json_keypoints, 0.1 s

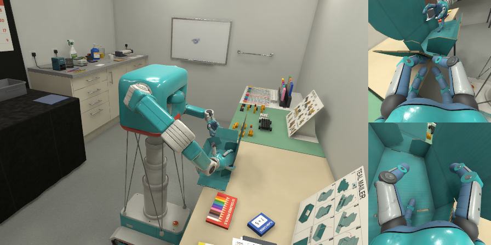R 441 -79 842, 30 90 -31, 86 -39 -32, 100, tips 0 -57 123, 56 0 123, 0 57 123, -56 0 123. L 331 204 837, 45 -87 -19, -74 -48 46, 20, tips 0 17 123, 16 0 123, 0 -16 123, -16 0 123. Base. Camera 544 -1134 1511, -28 87 -41, 94 33 5
{"right": {"points": [405.2, -187.9, 878.6, 388.9, -55.9, 860.5, 492.8, -103.0, 822.5], "thumb": [0.0, -57.0, 123.4], "index": [56.5, 0.0, 123.5], "middle": [0.0, 56.6, 123.1], "ring": [-55.6, 0.0, 123.0]}, "left": {"points": [276.7, 309.0, 859.6, 316.4, 194.7, 846.5, 345.9, 214.0, 828.0], "thumb": [0.0, 16.8, 123.4], "index": [16.1, 0.0, 122.9], "middle": [0.0, -16.4, 123.0], "ring": [-16.4, 0.0, 123.1]}, "base": [0.0, 0.0, 0.000]}

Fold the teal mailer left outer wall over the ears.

{"right": {"points": [400.9, -188.8, 864.9, 391.2, -59.7, 843.7, 483.2, -101.4, 812.1], "thumb": [0.0, -57.2, 123.4], "index": [56.8, 0.0, 123.5], "middle": [0.0, 51.6, 123.9], "ring": [-95.3, 0.0, 106.3]}, "left": {"points": [278.6, 305.1, 861.8, 309.3, 186.2, 850.2, 353.6, 213.6, 826.9], "thumb": [0.0, 28.8, 123.5], "index": [33.6, 0.0, 123.4], "middle": [0.0, -28.9, 123.0], "ring": [-28.9, 0.0, 123.1]}}
